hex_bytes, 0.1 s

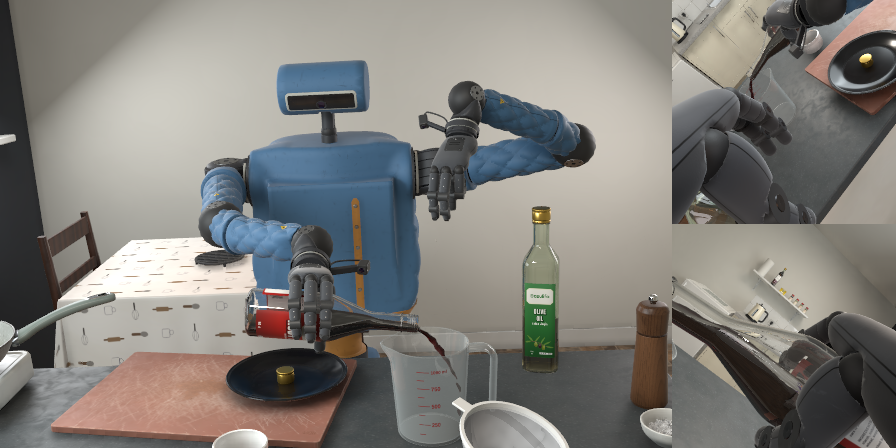R -49 417 1037, -4 77 -64, 2 -64 -77, 42, tips 17 11 122, 26 73 123, 6 64 124, -14 68 120. L 191 315 1394, 0 100 0, 39 0 92, 62, tips 16 -7 124, 27 -86 125, 6 -86 125, -13 -40 67. Camera 1484, -1 23 97, 100 6 0

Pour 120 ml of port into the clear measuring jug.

800800800800800800B908008008008007F47F480080080080080080080080080080080080059D800800800800800800800800800800800800
